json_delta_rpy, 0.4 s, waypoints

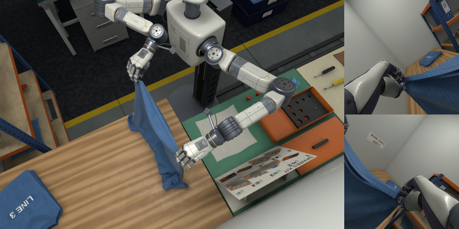R 446 110 1240, 48 15 -87, 83 26 50, 0, tips 16 47 121, 20 62 126, 3 59 125, -13 53 122, -28 55 109. L 504 529 1240, 49 -7 -87, -86 12 -50, 0, tips 17 -45 122, 22 -60 125, 4 -59 125, -12 -53 122, -28 -55 109. Base. Camera 655 737 2201, -22 -36 -91, -81 58 -4

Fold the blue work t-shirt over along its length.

{"right": {"position": {"x": -0.7, "y": -0.3, "z": 46.2}, "rotation": {"roll": 0.0, "pitch": -0.1, "yaw": 0.0}, "thumb": {"thumb_x": 2.4, "thumb_y": 22.1, "thumb_z": -12.1}, "index": {"index_x": -0.1, "index_y": -21.5, "index_z": -8.4}, "middle": {"middle_x": 0.9, "middle_y": -8.5, "middle_z": -3.8}, "ring": {"ring_x": 0.0, "ring_y": 0.2, "ring_z": 0.0}, "little": {"little_x": 0.1, "little_y": 0.0, "little_z": 0.0}}, "left": {"position": {"x": -0.9, "y": -0.3, "z": 46.8}, "thumb": {"thumb_x": 1.8, "thumb_y": -22.2, "thumb_z": -11.2}, "index": {"index_x": -2.0, "index_y": 18.2, "index_z": -7.4}, "middle": {"middle_x": 0.6, "middle_y": 8.6, "middle_z": -4.0}, "ring": {"ring_x": 0.0, "ring_y": -0.4, "ring_z": 0.0}, "little": {"little_x": 0.1, "little_y": 0.0, "little_z": 0.0}}, "base": {"forward": 0.1, "left": 0.0, "turn_left": 0.0}}
